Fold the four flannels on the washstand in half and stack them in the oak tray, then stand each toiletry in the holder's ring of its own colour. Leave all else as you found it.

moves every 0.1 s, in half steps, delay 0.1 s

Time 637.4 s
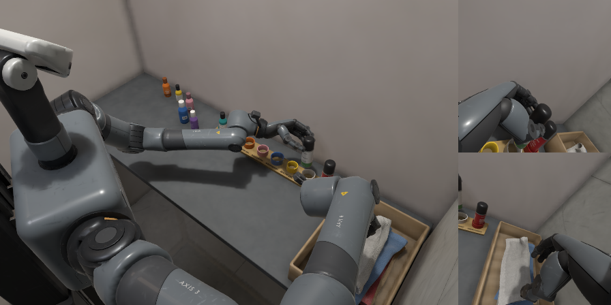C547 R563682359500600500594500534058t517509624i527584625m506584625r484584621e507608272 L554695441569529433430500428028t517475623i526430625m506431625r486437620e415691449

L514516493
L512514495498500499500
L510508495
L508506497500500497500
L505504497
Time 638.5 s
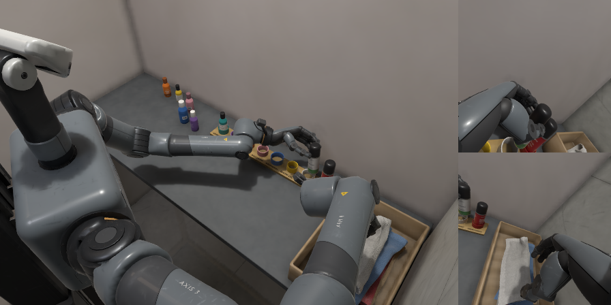C547 R563682359500600500594500534058t517509624i527584625m506584625r484584621e507608272 L558699439569527432430501429028t517475623i526430625m506431625r486437620e418692447

L499508502505500504500
L497510503505500504500
L497508500505500504500
L497508500505500504500
L497508500505500504500
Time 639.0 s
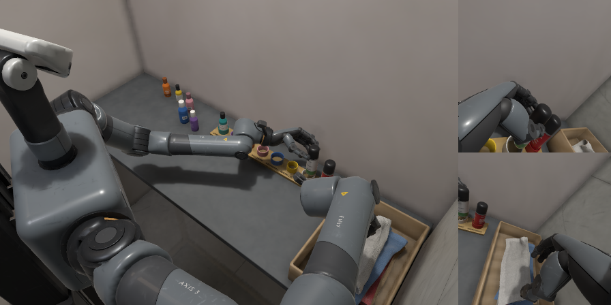C547 R563682359500600500594500534058t517509624i527584625m506584625r484584621e507608272 L558702440568532434430501429028t517475623i526430625m506431625r486437620e418692447

L499508502505500504500
L499506502
L499502502502500501500
hold
hold
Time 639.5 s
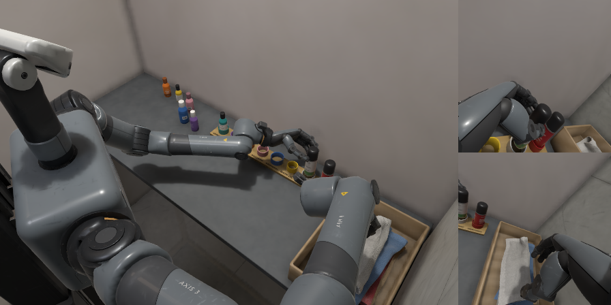C547 R563682359500600500594500534058t517509624i527584625m506584625r484584621e507608272 L557703440567535434430502429028t517475623i526430625m506431625r486437620e418692448

hold
L498500499t501487497m500504499
hold
L497502500
L497504500
L500506500
L500508500
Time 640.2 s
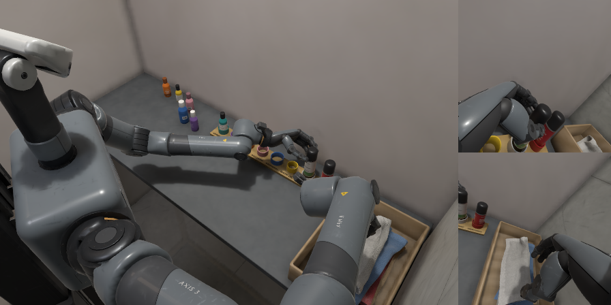C547 R563682359500600500594500534058t517509624i527584625m506584625r484584621e507608272 L557704440567535434430501429028t517475623i526430625m506431625r486437620e418692447

L500508500
L498510499
L500510500
L500510500
L500510500
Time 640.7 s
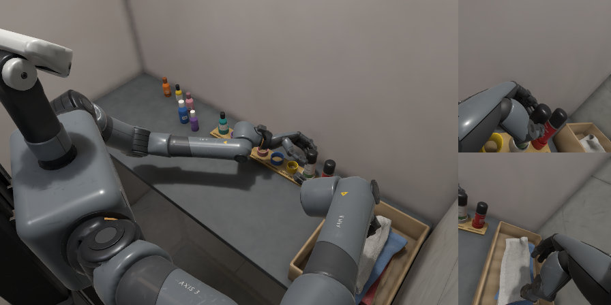C547 R563682359500600500594500534058t517509624i527584625m506584625r484584621e507608272 L557707440567535434430502429028t517475623i526430625m506431625r486437620e418692447

L500510500
L500510500
L498510499
L498510499
L500510500
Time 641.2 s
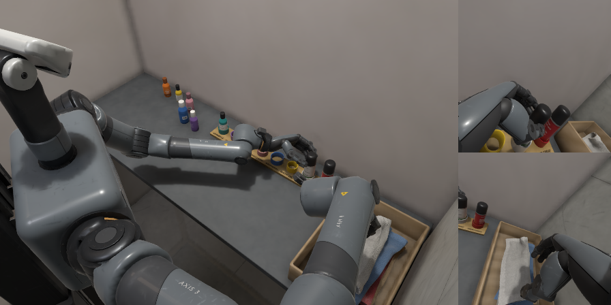C547 R563682359500600500594500534058t517509624i527584625m506584625r484584621e507608272 L557710440567535434430502429028t517475623i526430625m506431625r486437620e418693446

L500506500
L500500500
hold
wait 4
Lt501488498
Lt501495499i500504499m500502499
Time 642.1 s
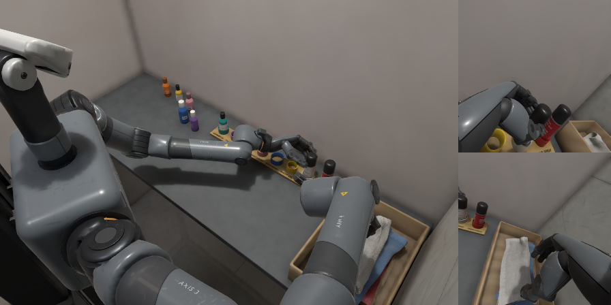C547 R562682359500600500594500534058t517509624i527584625m506584625r484584621e507608272 L557710440567535434430502429028t517475623i526430625m506431625r486437620e418693446

Lt500501500i500499500m500499500
Lr500499500
Lt500501500i500498500m500498500r500497500
Lt500502500i500498500m500497500r500496500
Lt500504500i500496500m500496500r500495500
Lt500509500i501492500m500492500r499487501
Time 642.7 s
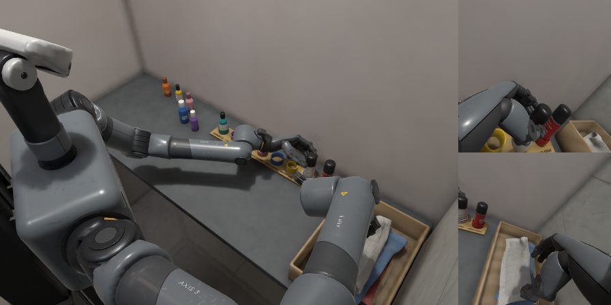C547 R563682359500600500594500534058t517509624i527584625m506584625r484584621e507608272 L557710440567535434430501429034t517477624i526427625m506428625r486434620e418693446

Li501494500r499488501
Lt500505500i500497500
Lm500499500r500496500
hold
hold
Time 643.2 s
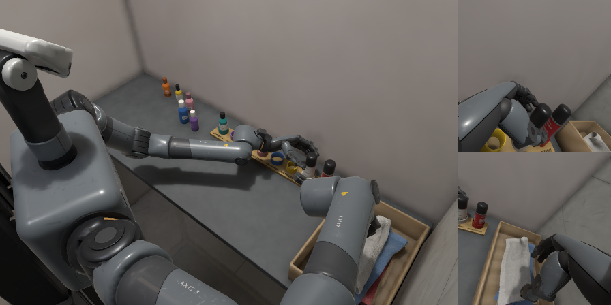C547 R563682359500600500594500534058t517509624i527584625m506584625r484584621e507608272 L557710440567535434430502429048t517485624i526421625m506421625r485421621e418693446

L496496502
L492494506
L487490512
L483486517
L482482519
L480478520
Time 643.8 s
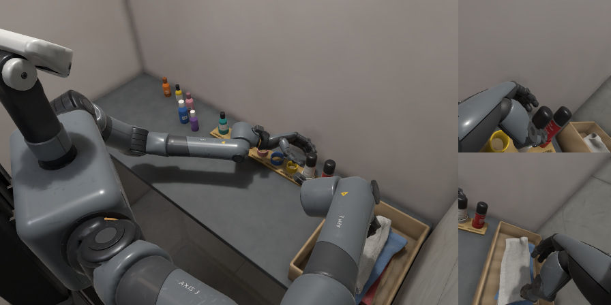C547 R563682359500600500594500534058t517509624i527584625m506584625r484584621e507608272 L554708443567535434430502429048t517485624i526421625m506421625r485421621e414691449

L480472520
L482470519
L487476512
L493490505
hold
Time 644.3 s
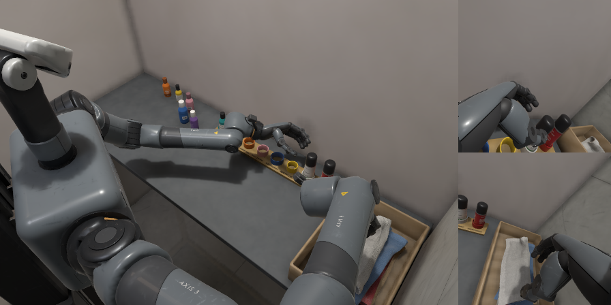C547 R562682360500600500594500534058t517509624i527584625m506584625r484584621e507608272 L550701447567535434430502429048t517485624i526421625m506421625r485421621e410689454

L500500500
Lt500498500i500501500m500501500r500501500
L497496500r500504500
L493494502502498501500t500493499i500504499m500502499
L490490505503498503500t500497500i500503500m500503500
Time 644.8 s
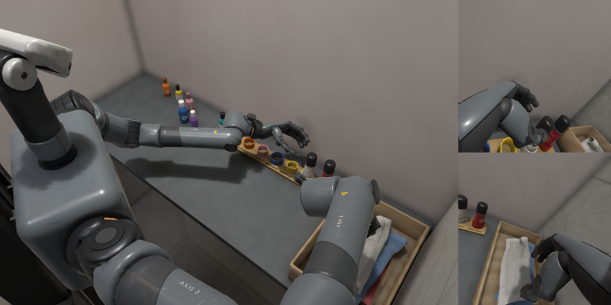C547 R563682360500600500594500534058t517509624i527584625m506584625r484584621e507608272 L549700447567536435430501428042t517482623i526424624m506422624r485424621e410689454

L488486505t500495500i500503500m500502500
L485484508503498503500t500501500i500499500m500500501
L482482509503498505500i500501500m500501500
L481480510503498505500
L478480510503498505500i500501500
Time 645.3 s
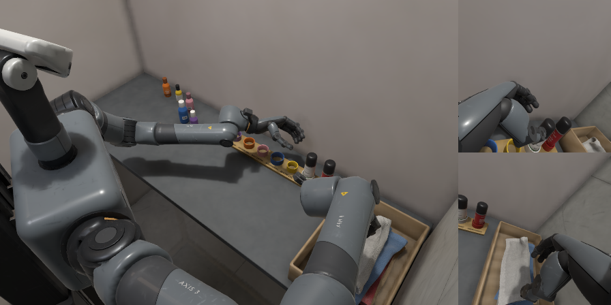C547 R563682359500600500594500534058t517509624i527584625m506584625r484584621e507608272 L544696450567540437431501427040t517481623i526425625m506424625r485425621e406688456

L474478512505498507500
L473476514506496505500
L470478517506496508500
L467484517505496510500
L465482520508496509500e472476526
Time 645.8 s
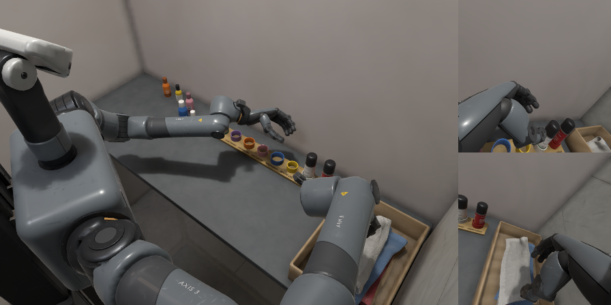C547 R563682359500600500594500534058t517509624i527584625m506584625r484584621e507608272 L537691454566547442434500425040t517482623i526425624m506425625r485425621e400686459

L462484523511496512500e471472528
L458484525513496516500
L454484526511494518500
L453484528511494518500
L451486529513494516500
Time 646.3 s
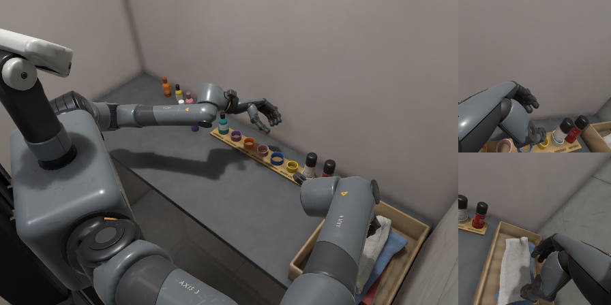C547 R563682359500600500594500534058t517509624i527584625m506584625r484584621e507608272 L524687462560564452438499421040t517482623i526425624m506425625r485425621e391678466

L451486529513494516500
L451488529513494516500
L452488532511494518500
L454488532511494518500
L454492532513494516500e472454518
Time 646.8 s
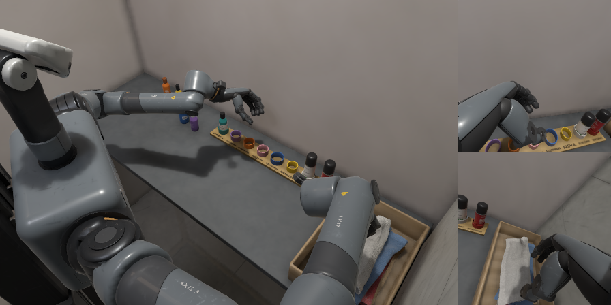C547 R562682359500600500594500534058t517509624i527584625m506584625r484584621e507608272 L512685470553576462443499418040t517482623i526425624m506425625r485425621e383669471

L455492535514494517500e470454517
L455494535513496519500
L456496536511494518500
L458498537508492515500
L459498539507490514500
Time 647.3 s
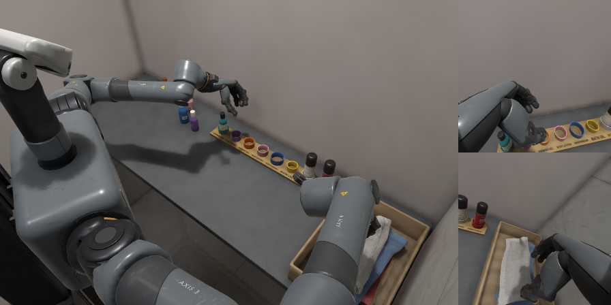C547 R563682359500600500594500534058t517509624i527584625m506584625r484584621e507608272 L498684481542587475449500414040t517482623i526425624m506425625r485425621e375658474

L460498537505488512500
L460500537505486512500
L459502539504486514500
L459502542504486514500e485470503
L461500540504486511500
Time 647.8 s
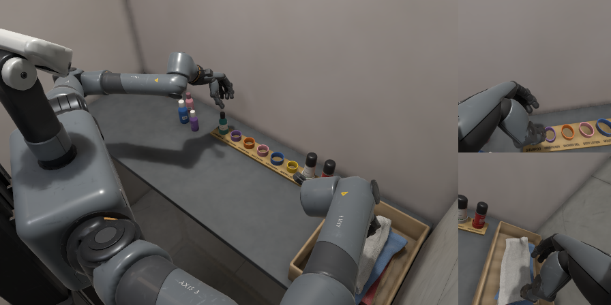C547 R563682359500600500594500534058t517509624i527584625m506584625r484584621e507608272 L488684491535592483459498409040t517482623i526425624m506425625r485425621e370652474

L458500540504486511500
L458502540504486514500
L459504542504486514500
L462504541505486512500
L462502541505486512500
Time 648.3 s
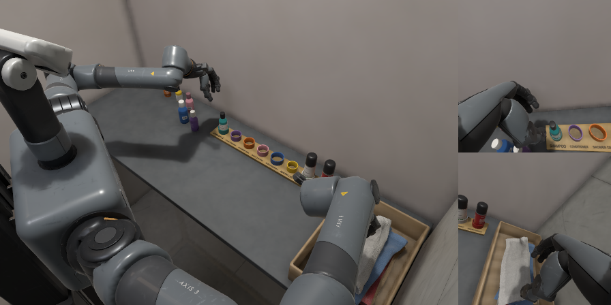C547 R563682359500600500594500534058t517509624i527584625m506584625r484584621e507608272 L477685502526596490472498404040t517482623i526425624m506425625r485425621e366647474

L461502540504488514500
L461504540502488513500e494482500
L461504543504486511500e494482500
L462504541505486512500
L462504541504486514500
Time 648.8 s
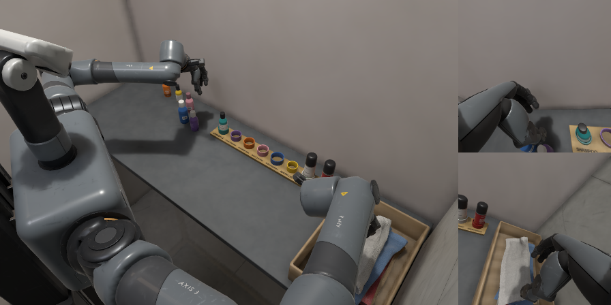C547 R562682359500600500594500534058t517509624i527584625m506584625r484584621e507608272 L465686515514599497486499401040t517482623i526425624m506425625r485425621e364643473

L464504543504486514500
L462504544504488511500
L462504544503488508500
L461504546502488507500
L461504546500488503500e493496496
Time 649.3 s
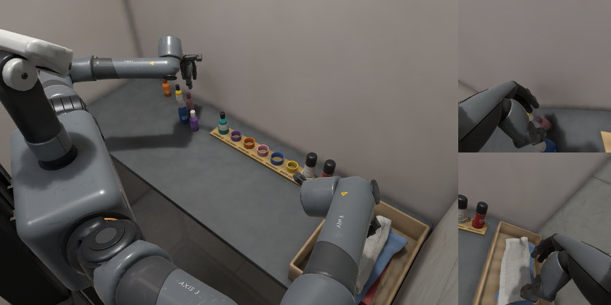C547 R562682359500600500594500534058t517509624i527584625m506584625r484584621e507608272 L454687527506600500497500400040t517482623i526425624m506425625r485425621e363642473

L461504546500488503500e494494498
L461506546500490503500e494496498
L461504549500490503500
L460504547500488503500
L460506547500488503500
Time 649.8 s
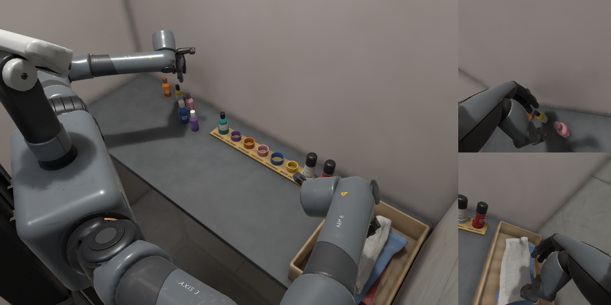C547 R563682359500600500594500534058t517509624i527584625m506584625r484584621e507608272 L445688539504600500507500400040t517482623i526425624m506425625r485425621e362641473

L461508546500490503500
L464508545500490503500
L464508545500490503500
L465508541500490503500e505492504
L468508538500490503500
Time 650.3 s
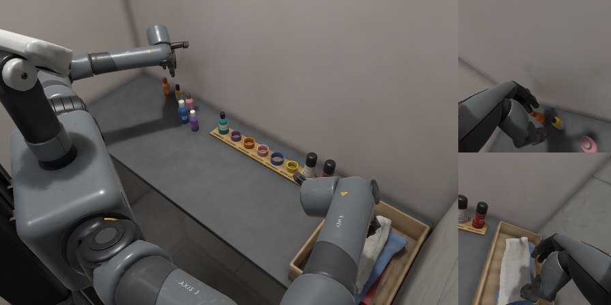C547 R563682360500600500594500534058t517509624i527584625m506584625r484584621e507609272 L435691551502600500516499401040t517482623i526425624m506425625r485425621e363641473

L472508536502490501500
L476508532502490501500
L477510527500492503500
L479512524500494503500
L483514523500496500500
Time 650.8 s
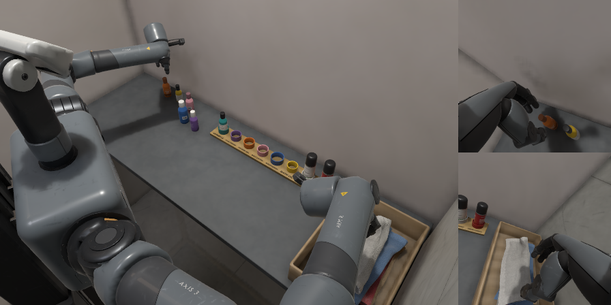C547 R563682360500600500594500534058t517509624i527584625m506584625r484584621e507609272 L428693560500600500524500403040t517482623i526425624m506425625r485425621e365642474

L484518518500496500500
L487520515
L488522514500498500500
L491520513
L494518510503498500500
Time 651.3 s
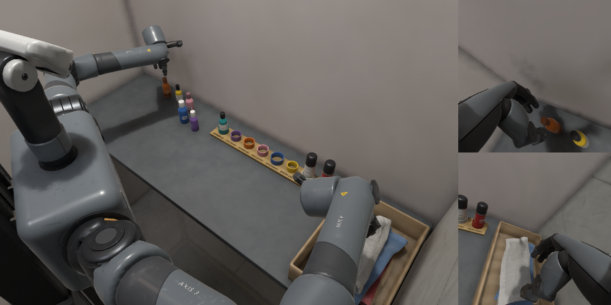C547 R562682360500600500594500534058t517509624i527584625m506584625r484584621e507609272 L424699564500600500527500404040t517482623i526425624m506425625r485425621e367645475

L494516508
L495512506500498500500
L496506505
L499502502
hold
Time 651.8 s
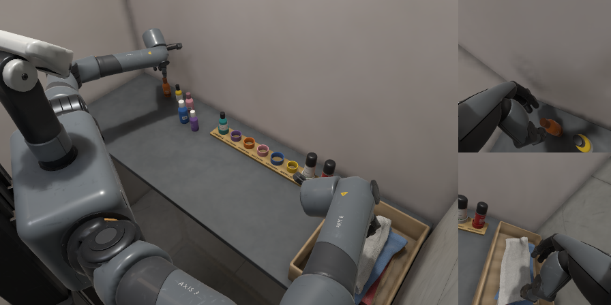C547 R563682360500600500594500534058t517509624i527584625m506584625r484584621e507609272 L423701566500600500528500404040t517482623i526425624m506425625r485425621e367646475

hold
L500504500i500499500
L500508503
L500514503
L500518503
L499520502
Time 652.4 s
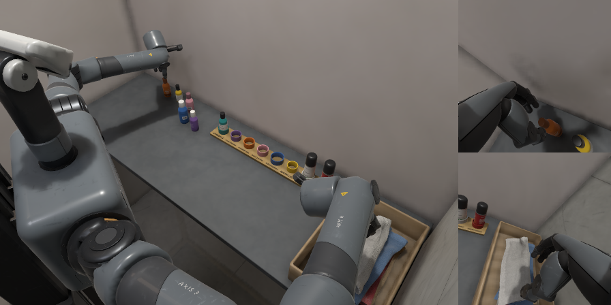C547 R563682360500600500594500534058t517509624i527584625m506584625r484584621e507609272 L423704567500600500528500404041t517482623i526424624m506425625r485425621e368648475

L500520500
L500520500
L500520500
L498522499
L498520499
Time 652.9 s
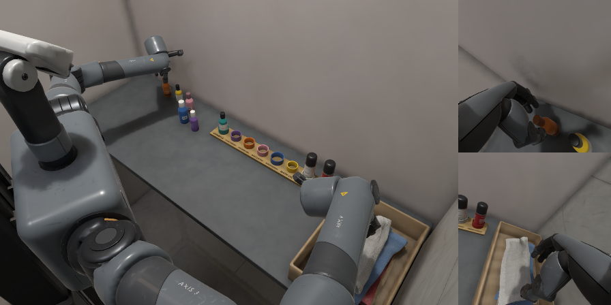C547 R563682360500600500594500534058t517509624i527584625m506584625r484584621e507609272 L423710567500600500528500404041t517482623i526424624m506425625r485425621e369651474

L500516500
L500510500
L500506500
hold
hold
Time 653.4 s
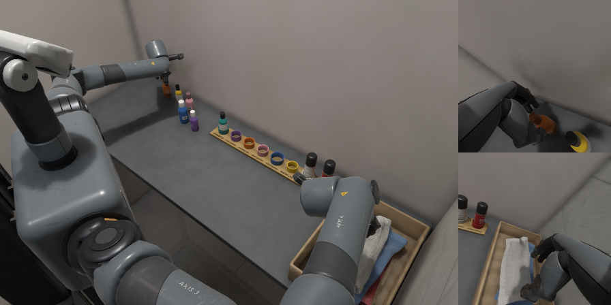C547 R563682360500600500594500534058t517509624i527584625m506584625r484584621e507609272 L423713567500600500528500404041t517482623i526424624m506425625r485425621e369652474

Lt500498500i500502500m500503500r500503500
Li500501500m500501500
Lt500493500i500503500m500502500
Lt500500501i500500501
Lt500496500i500503500m500502500
Lt500502500i500501500m500501500
Lt500497500i500504500m500502500r500503500
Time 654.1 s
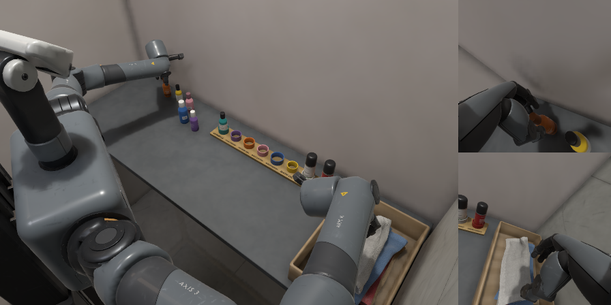C547 R562682360500600500594500534058t517509624i527584625m506584625r484584621e507609272 L423713567500600500528500404034t517478624i526428625m506428625r485428621e369652474

Lt500496500i500505500m500505500r500505500
Li500505500r500505500
Lt500495500i499506500m500505500r500505500
Lt500496500i499505500m500505500r500505500
Lt500496500i499506500m500505500r500505500
Lt500496500i499506500m500505500r500505500
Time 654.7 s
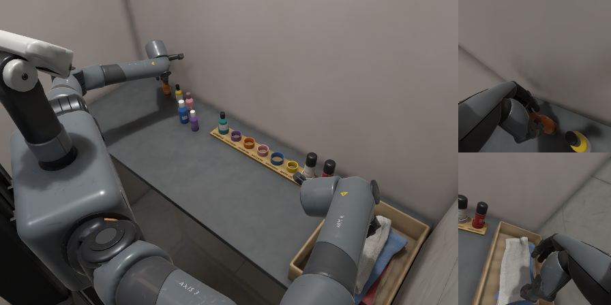C547 R562682360500600500594500534058t517509624i527584625m506584625r484584621e507609272 L423713567500600500528500404020t517471624i525436625m506435625r486435621e369652474

Lt500496500i499506500m500505500r500505500
Lt500496500i499506500m500505500r500505500
Lt500501500i499507500m500500499r500505500
Lt500495499i500503499m500501499r501506500
Lt501489497i500504498m500502499
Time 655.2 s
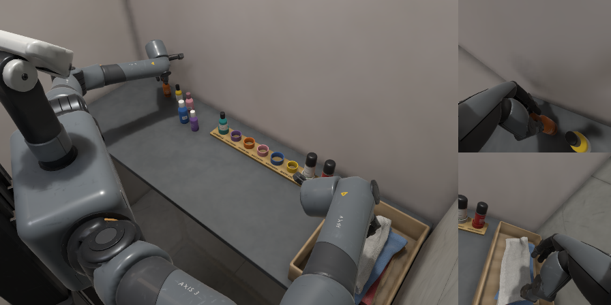C547 R562682359500600500594500534058t517509624i527584625m506584625r484584621e507609272 L423712567500600500528500404013t517470624i524443626m506439624r487444621e369652474

Lt501488496m500503499
Lt501490497i500504498
Lt501491498i500506498m500505499r500501500
Lt501491498
hold
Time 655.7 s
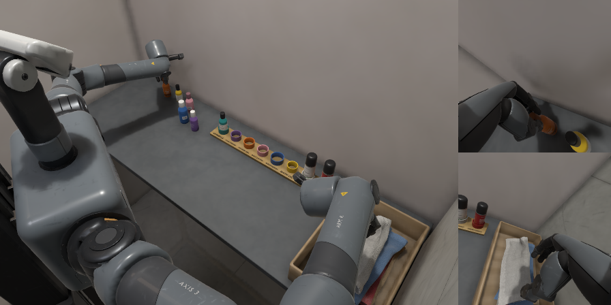C547 R562682360500600500594500534058t517509624i527584625m506584625r484584621e507609272 L423713567500600500528500404011t517468623i524442625m506439625r487447621e369652474

hold
L500494500
L500488500e499488502
L500482500e497482503
L500478500e497486503
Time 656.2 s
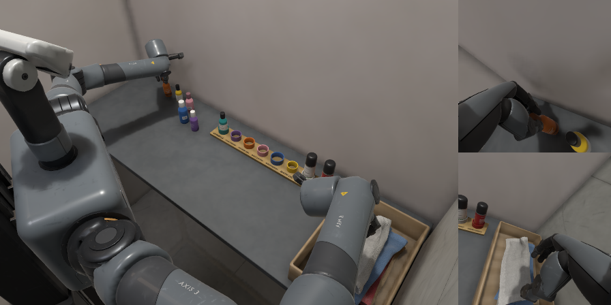C547 R563682360500600500594500534058t517509624i527584625m506584625r484584621e507608272 L423711567500600500528500404011t517468624i524443625m506439625r487447621e369650474

L501474498
L500470500499500502500
L498466499
L498462499
L498460499t502488497i500506498m500506498
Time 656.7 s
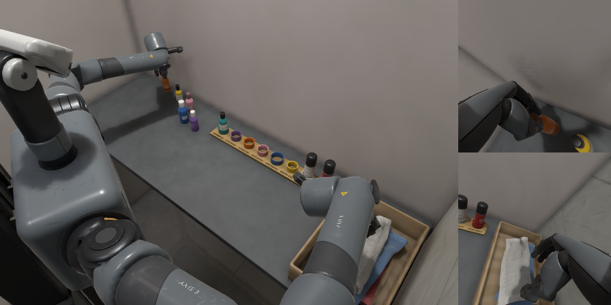C547 R563682360500600500594500534058t517509624i527584625m506584625r484584621e507608272 L423702566500600500528500404011t517468624i524443625m506439625r487447621e368646475

L501454498t502487496i499507498m500506497
L502446494t502486496
L505440488500502500500
L507436482500504500500e485466495
L509444477t501487496e488466498
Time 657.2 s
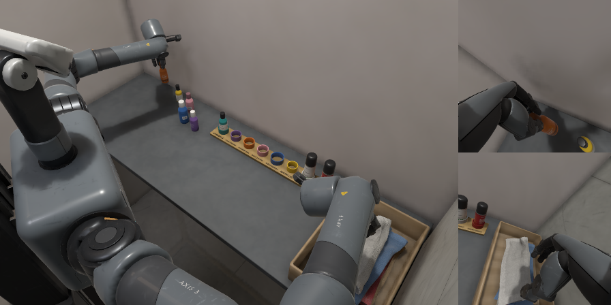C547 R563682360500600500594500534058t517509624i527584625m506584625r484584621e507608272 L424690565500600500527500404010t517467624i524443625m506439625r487447621e365640475

L514460475500506500500e488482495
L518480476499510502500e491498495
L522490474497512500500e493498496
L526494470498514499500e490502494
L530494465500516500500e488502492
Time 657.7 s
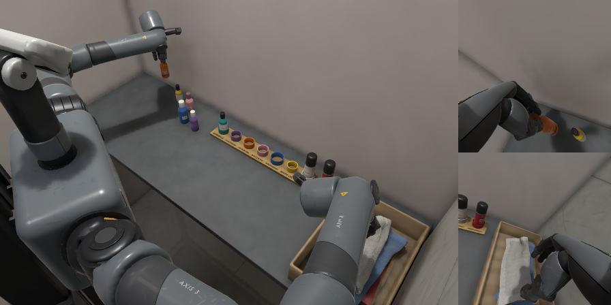C547 R563682360500600500594500534058t517509624i527584625m506584625r484584621e507608272 L429682558500600500519500402010t517467624i524443625m506439625r487447621e363637473

L534496460500516500500e491500495
L538496456500516500500e494500498
L540494456500516500500
L540498453498516499500
L543498450498516499500t502489497i500506498
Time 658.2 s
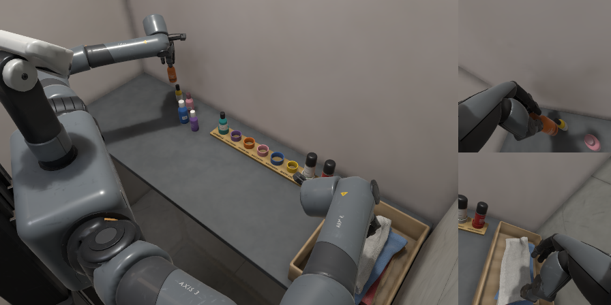C547 R563682359500600500594500534058t517509624i527584625m506584625r484584621e507609272 L438681546499600500504500400010t517467624i524443625m506439625r487447621e361638473

L544498448500516500500t501491498i500505498
L545496447500516500500
L547496448500516500500e509492505
L547498448498516499500m500505498e510488506
L547498448498516499500e510486506
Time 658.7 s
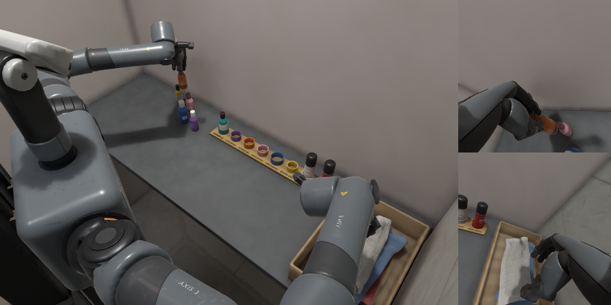C547 R563682360500600500594500534058t517509624i527584625m506584625r484584621e507608272 L451680532499600500489500401010t517468624i524443625m506439625r487447621e363636473

L544500448500516500500e512488508
L543498450500516500500
L541500451498516499500
L543498453498516499500
L543500455500516500500
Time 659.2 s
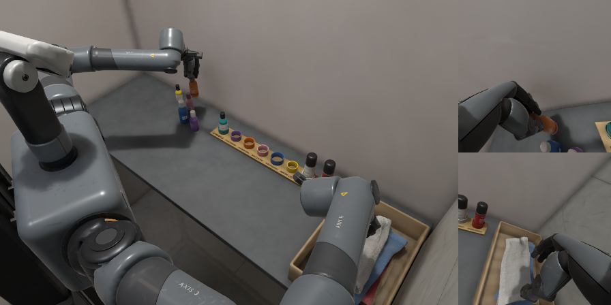C547 R563682359500600500594500534058t517509624i527584625m506584625r484584621e507609272 L463680518500600500474500403010t517468624i524443625m506439625r487447621e366634475

L545498457500516500500
L546498458498516499500
L548500459498516499500
L549500461500516500500
L549500461500516500500
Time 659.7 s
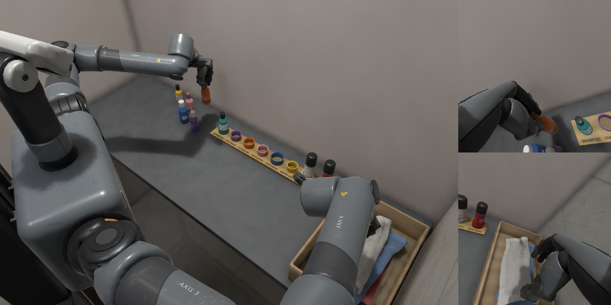C547 R562682359500600500594500534058t517509624i527584625m506584625r484584621e507609272 L475680507499600500460500408010t517468624i524443625m506439625r487447621e374636479

L549500461498516499500
L551500462498516499500
L550500463500514500500
L548500465500514500500
L545502465498516499500
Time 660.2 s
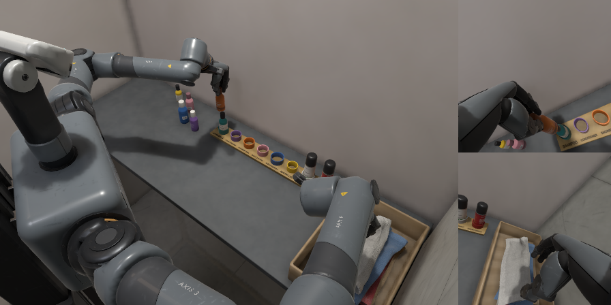C547 R562682360500600500594500534058t517509624i527584625m506584625r484584621e507609272 L488681497499600500447499415010t517468624i524443625m506439625r487447621e386644481

L544500467500516497500
L544500467501516498500
L544508464500514500500
L544516464500514500500
L541524467498512499500
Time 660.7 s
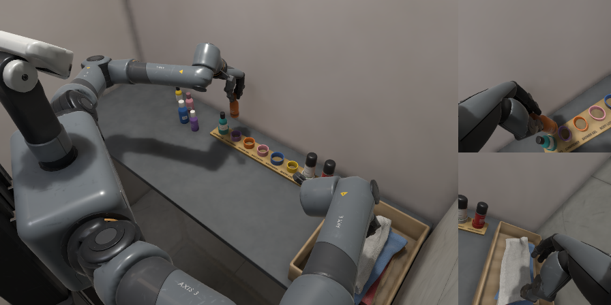C547 R562682360500600500594500534058t517509624i527584625m506584625r484584621e507609272 L501682487499600500436499423010t517468624i524443625m506439625r487447621e396650481

L539532470498512499500
L532536475500510500500
L525536480501510498500
L516534485501508498500
L508532491500506500500
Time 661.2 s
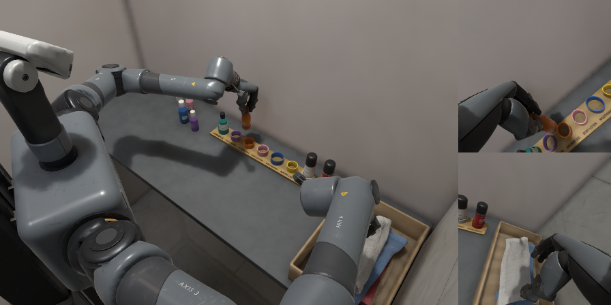C547 R563682360500600500594500534058t517509624i527584625m506584625r484584621e507609272 L510691480500600500428500430010t517468624i524443625m506439625r487447621e403656479

L504528495e501504496
L503526497i500504499m500506497
L503524497
L501524498
L501520498
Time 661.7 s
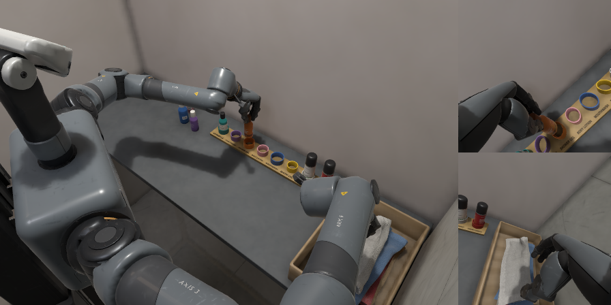C547 R563682360500600500594500534058t517509624i527584625m506584625r484584621e507608272 L511698479500600500427500432010t517468624i524443625m506440624r487447621e403658478

L498514499
L500506500
Lt502489497
hold
hold
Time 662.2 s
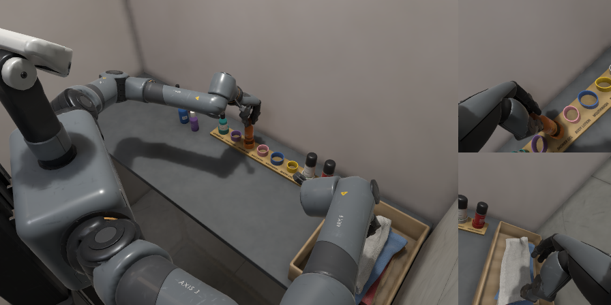C547 R563682360500600500594500534058t517509624i527584625m506584625r484584621e507608272 L511701479500600500427500432010t517468624i524443625m506440624r487447621e403659478

Lt501489497i500505498
L500500497
hold
L500502497
L500504497
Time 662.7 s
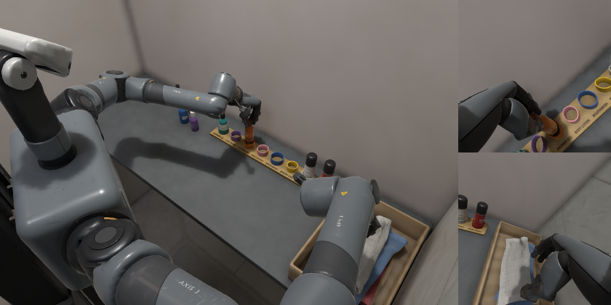C547 R563682359500600500594500534058t517509624i527584625m506584625r484584621e507608272 L511701479500600500427500432010t518468624i524443625m506440624r487447621e403660477

L498508499
L500510500t500490497i500504499
L500510500
L500510500
L500510500
